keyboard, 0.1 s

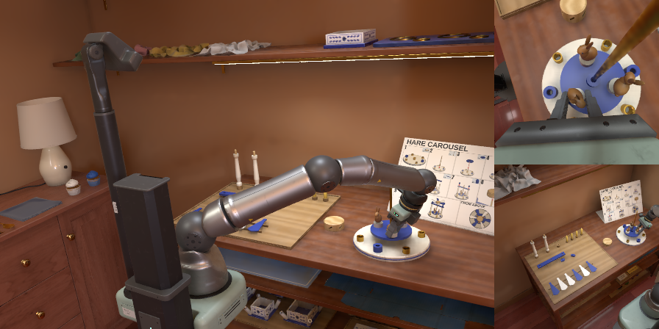R 410 741 1389, -29 89 35, 77 0 64, 31. Camera 1594, -3 32 95, 100 10 0

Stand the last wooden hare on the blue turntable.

> x10
